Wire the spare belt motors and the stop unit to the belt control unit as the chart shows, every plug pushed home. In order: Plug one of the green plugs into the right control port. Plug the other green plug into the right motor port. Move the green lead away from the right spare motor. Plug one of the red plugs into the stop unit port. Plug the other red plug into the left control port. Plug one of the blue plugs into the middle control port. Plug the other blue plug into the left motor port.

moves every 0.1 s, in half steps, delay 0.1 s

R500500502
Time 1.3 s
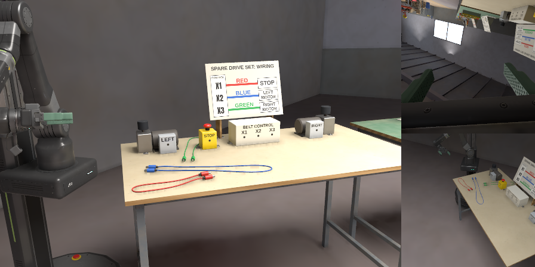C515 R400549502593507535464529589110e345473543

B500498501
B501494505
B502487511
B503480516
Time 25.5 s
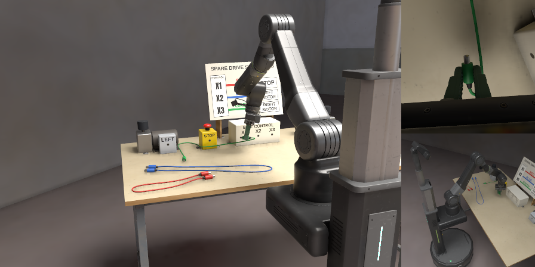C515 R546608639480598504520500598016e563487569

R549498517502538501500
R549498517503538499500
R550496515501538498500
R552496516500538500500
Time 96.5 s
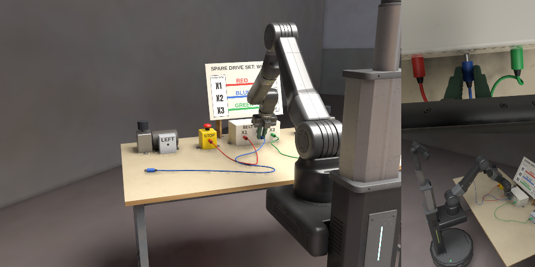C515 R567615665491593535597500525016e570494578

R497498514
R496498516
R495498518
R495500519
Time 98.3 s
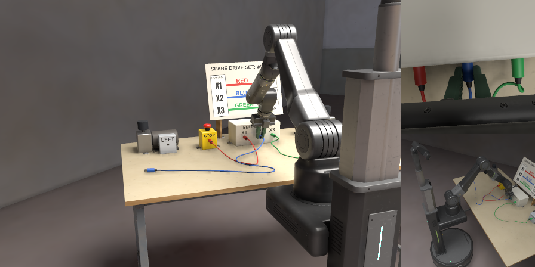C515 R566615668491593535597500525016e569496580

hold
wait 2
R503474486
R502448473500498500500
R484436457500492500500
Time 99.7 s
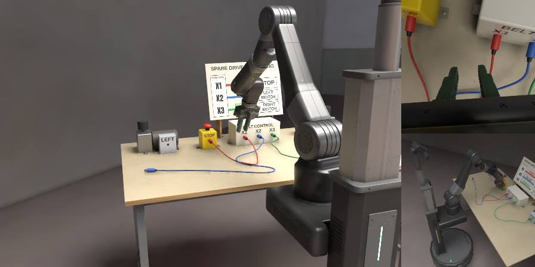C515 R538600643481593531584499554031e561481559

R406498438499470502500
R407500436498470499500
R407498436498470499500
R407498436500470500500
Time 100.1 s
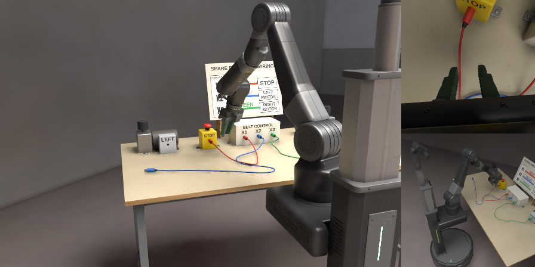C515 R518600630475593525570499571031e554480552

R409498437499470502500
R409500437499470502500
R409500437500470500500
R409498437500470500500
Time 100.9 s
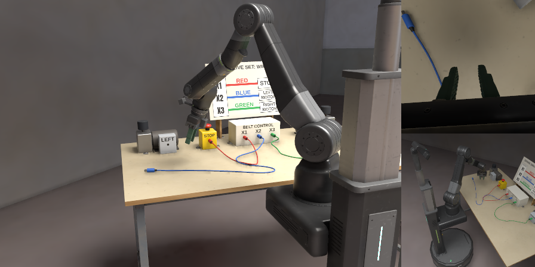C515 R478600602468594512532499595031e539481542

R410510438500470500500
R418516440500472500500
R427522446499476502500
R441522458499480502500
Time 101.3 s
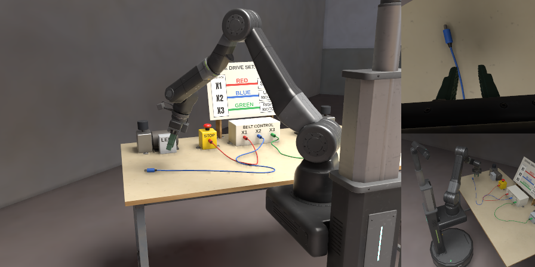C515 R459603589466594504510499599031e529486538

R457518468500486500500
R479510483500492500500
hold
hold
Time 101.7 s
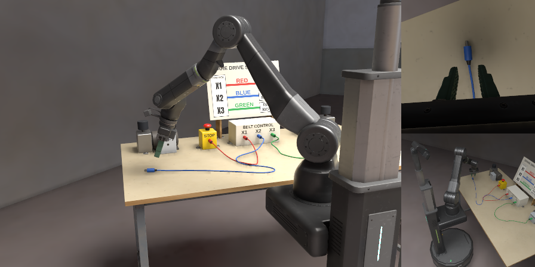C515 R449607582466594500499499600031e522490537

hold
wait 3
R504498500
hold
hold
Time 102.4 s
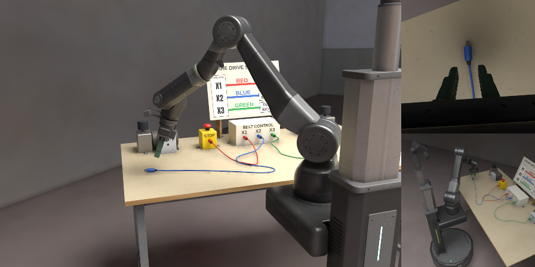C515 R449607582466594500499500600031e522490537

hold
R492518499
R481538499
R472550500
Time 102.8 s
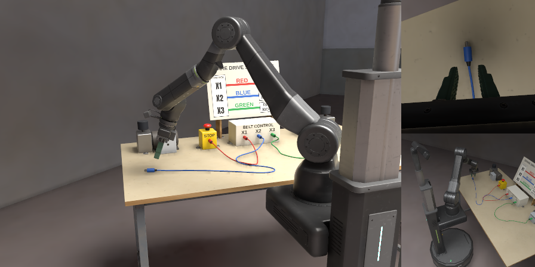C515 R448610582466594500499500600031e521491537

R472550500
R481544499
R488534498499500502500
R494526498
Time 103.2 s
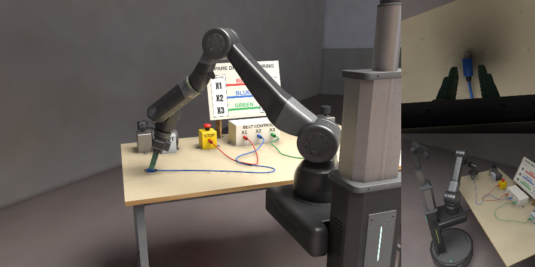C515 R442620583466594500499500600031e514498540

R499522497
R500512500
hold
hold
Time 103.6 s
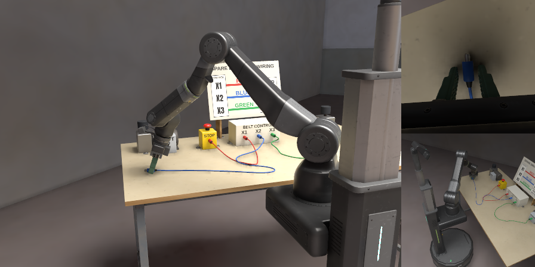C515 R442624583466594500499500600030e511502541

R501500498500500500470
hold
hold
hold
hold
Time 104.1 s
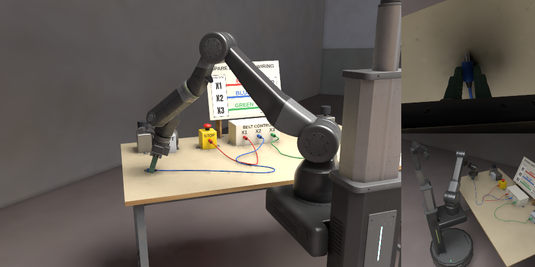C515 R441624582466594500499500600016e511502541

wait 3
R504472506
R509446514500502500500
R515426523500508500500
R517428528500514500500
R517450532500524500500
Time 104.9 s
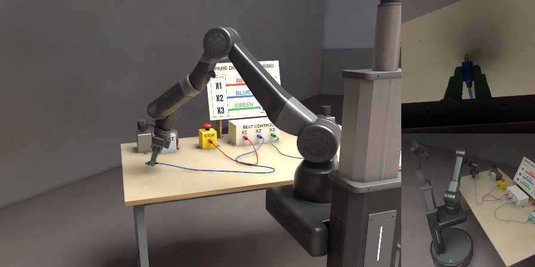C515 R443615585466594500502500600016e516497540

R517478534500532500500
R515494534502536501500
R516496532502536501500
R516496532500536500500
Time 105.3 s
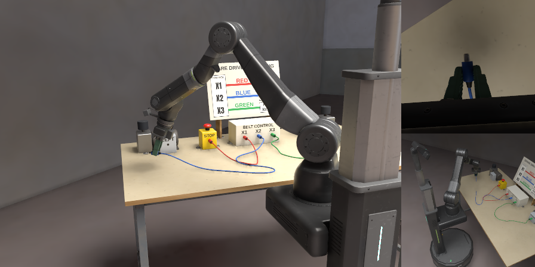C515 R446608593467594508523500597016e519494540

R517498532500538500500
R517498532500538500500
R517496532502536501500
R517496532502536501500
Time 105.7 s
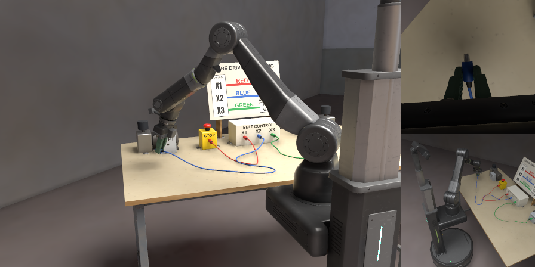C515 R449608600470594517549500587016e520494542

R518498531500536500500
R518498531500536500500
R517496532500536500500
R517496532500536500500
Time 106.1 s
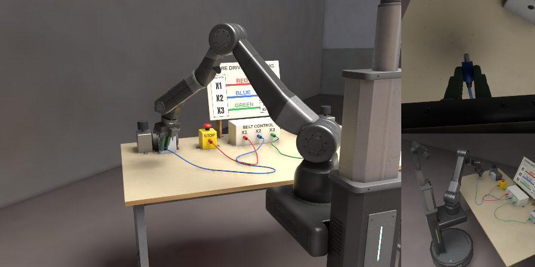C515 R452608607476594524571500571016e519495543

R518496531500536500500
R520496531502536501500
R518496531502536501500
R517500532500536500500
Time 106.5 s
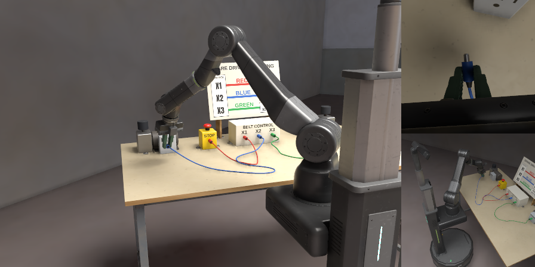C515 R456607614483594530587500549016e519497545

R514504535500534500500
R506516545500524500500
R497528552500514500500
R492530548500508500500
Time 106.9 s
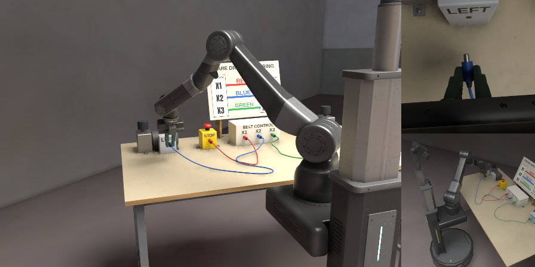C515 R458609623490594533596500528016e517501550

R492524538
R497512520
hold
hold
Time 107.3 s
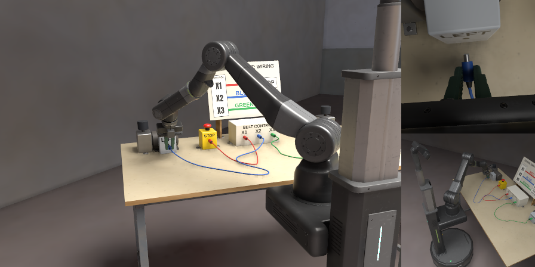C515 R456615631492594533597500524016e514509555

hold
R503498499
hold
R502498505
R501498513
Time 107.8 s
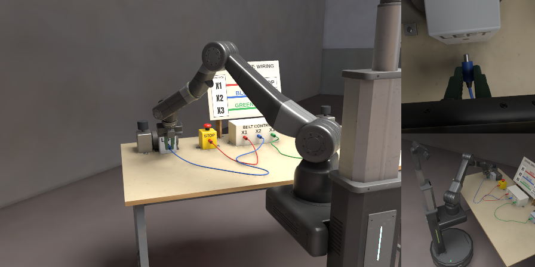C515 R456615631492594533597500524016e514509555

R500498517
R500496517
R499498515502500501500
R499498513
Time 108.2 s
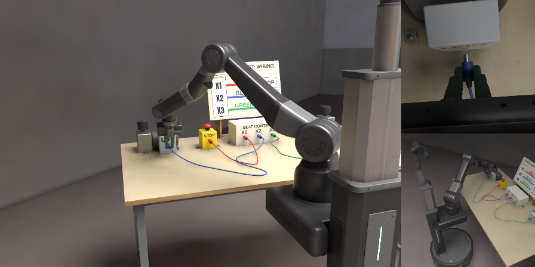C515 R456615635492594533597500524016e513511557

R499498513
R499496513
R499496515
R498498516
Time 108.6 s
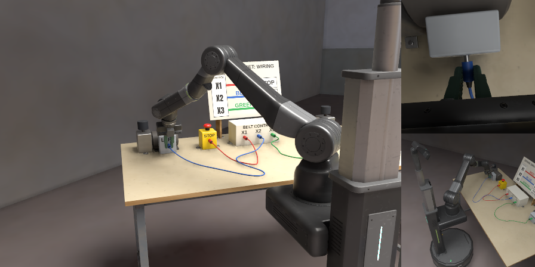C515 R455615637492594533597500525016e513512558

R498498516
R497498518
R497498518
hold
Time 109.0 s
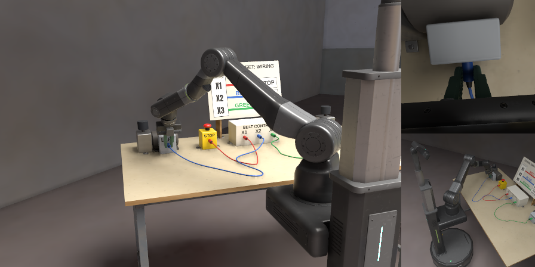C515 R454615639492594533597500525016e512514560

hold
R501498503
R504498495
R504498495
R504498495
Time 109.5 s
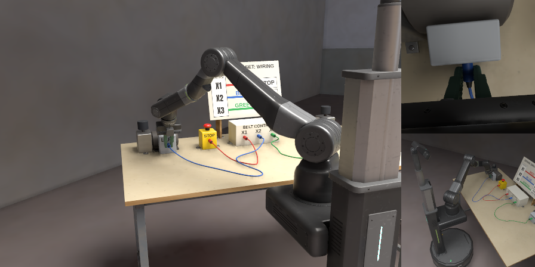C515 R454615639491594533597500525016e513514560

R504498495500500500500
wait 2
R505498498
R504498500500500500515
hold
R503498499
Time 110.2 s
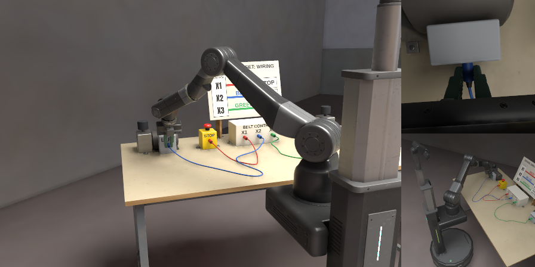C515 R454615639491594534597500525016e513513560

hold
hold
hold
hold
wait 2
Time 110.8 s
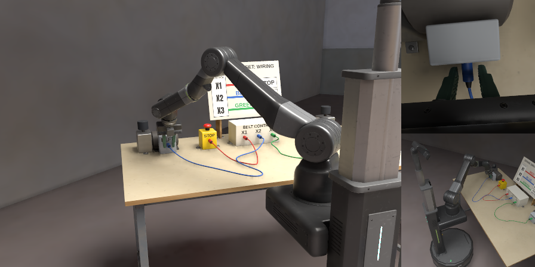C515 R455615639491594534597500525031e513514560

R505474487
R507450475500500500512
R511434459
R516434446500500500540
R520436431500500500540
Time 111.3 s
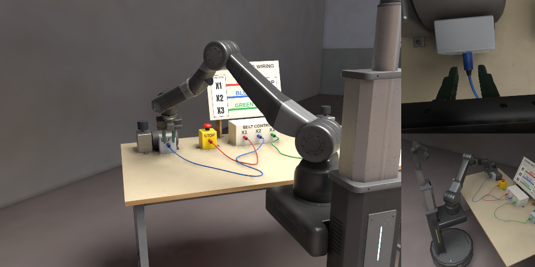C515 R456607635491594534597500525031e516507555

R523444417500500500540
R522450416500500500540
R521454422498500499540
R517462438498502499540
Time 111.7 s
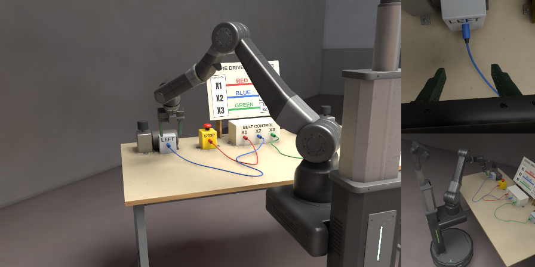C515 R460594618491594534597500525071e523493544

R513472456
R507486475
hold
R503498499
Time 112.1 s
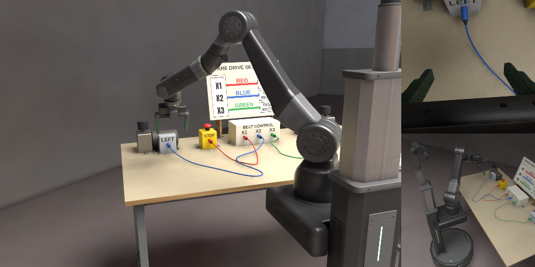C515 R462589609491594534597500524110e527486537

hold
hold
hold
hold
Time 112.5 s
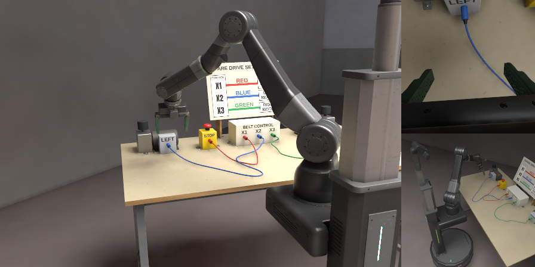C515 R462589609491594533597500524110e528486537

hold
hold
hold
hold
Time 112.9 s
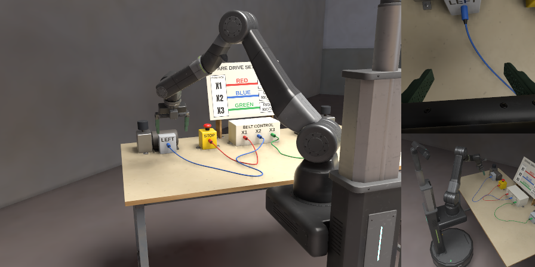C515 R462589609491594533597500524110e527486537

hold
hold
hold
hold
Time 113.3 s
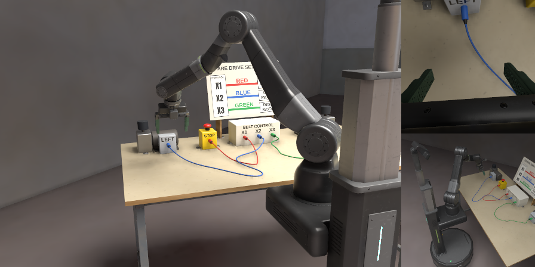C515 R462589609491594533597500524110e527486537

done
